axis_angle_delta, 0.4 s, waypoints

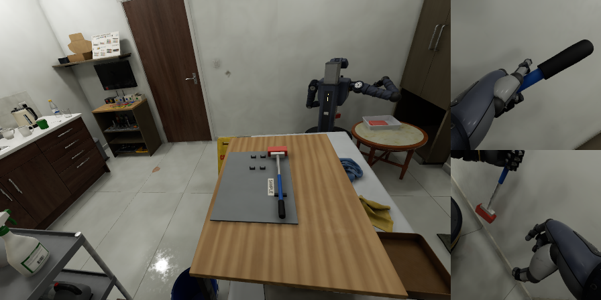R 355 -310 668, 6 9 -99, 55 83 10, 41, tips 15 8 124, 15 85 125, 7 43 74, -10 40 66, -21 39 60. L 400 -32 733, 71 -64 29, -62 -77 -15, 0, tips 64 -97 78, 22 -39 61, 6 -39 52, -12 -37 47, -28 -35 53. Base. Camera -2446 -569 1583, 62 59 -51, 61 -78 -14

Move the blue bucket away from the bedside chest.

right position: 0.0 0.0 0.0; rotation: 0.50 -0.14 0.85 0.5; gripper: 4.2; thumb: 0.0 0.0 0.0; index: 0.0 0.0 0.0; middle: 0.0 0.0 -0.2; ring: 0.0 0.1 0.0; little: 0.1 0.0 -0.1
left position: 0.6 1.7 6.8; rotation: -0.21 0.36 0.91 5.1; thumb: 0.0 0.1 0.1; index: 0.0 -0.2 -0.3; middle: 0.0 -0.5 0.0; ring: 0.0 -0.3 -0.1; little: 0.0 -0.2 -0.3
base: 0.0 0.0 0.0
